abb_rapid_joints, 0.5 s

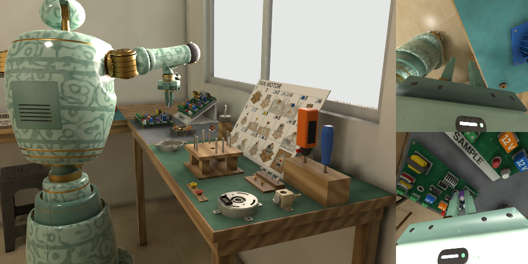R joints 114 48 -110 90 -110 95 20, 559 -294 109, -1 0 -100, -14 -99 0, 12. L joints 91 60 -83 123 120 -111 -1, 434 254 95, 0 0 -100, 99 -17 0, 32. Torso joints 237. Base. Camera -1165 -739 389, 96 16 -24, 16 -99 -1
T_ROB_R: MoveAbsJ [113.6,47.8,-109.8,89.7,-110.2,94.5,19.5], vmax, fine, tool0;
T_ROB_R: g_MoveTo 12.2;
T_ROB_L: MoveAbsJ [91.0,59.6,-82.8,123.0,119.8,-111.1,-0.5], vmax, fine, tool0;
T_ROB_L: g_MoveTo 31.6;
Set_torso [237.2];
Set_base [0.0,0.0,0.0];

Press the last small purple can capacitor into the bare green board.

T_ROB_R: MoveAbsJ [105.9,32.3,-103.2,81.6,-113.4,94.8,67.2], vmax, fine, tool0;
T_ROB_R: g_MoveTo 0.0;
Set_base [0.0,-0.1,0.0];
